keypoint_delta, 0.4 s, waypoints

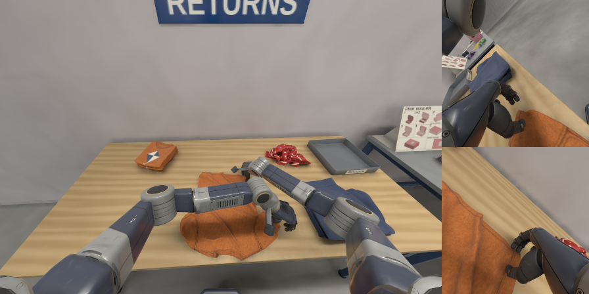R 138 662 520, 0 100 0, -8 0 100, 36, tips 15 22 125, 24 73 126, 6 72 126, -10 40 66, -22 39 60. L 230 614 241, 0 100 0, -100 0 10, 40, tips 15 -20 124, 23 -74 126, 6 -74 125, -10 -40 66, -21 -39 59. Base. Head 0 40. Camera 1505, 0 65 76, 100 0 0

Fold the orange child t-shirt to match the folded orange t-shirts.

R500502500t500500500i500500500m500500500r499500499l500500500 L500500500504500500495500501t500500500i500500500m500500500r500500500l500501500 B500500500
